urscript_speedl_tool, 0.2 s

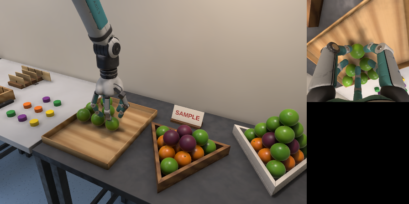R -143 468 739, 0 100 -1, -94 1 34, 57, tips 0 -36 147, 34 -11 147, 22 30 146, -22 30 147, -34 -11 146. Base. Camera 1404, 2 49 87, 100 -4 0

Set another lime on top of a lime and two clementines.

speedl(in_tool([0.000, 0.010, 0.025, 0.00, -0.01, 0.01]), a=5)
rq_move(162)
set_thumb([0.000, 0.000, 0.000])
set_index([0.000, 0.000, 0.000])
set_middle([0.000, 0.000, 0.000])
set_ring([0.000, 0.000, 0.000])
set_little([0.000, 0.000, 0.000])
set_base([0.000, 0.000, 0.00])
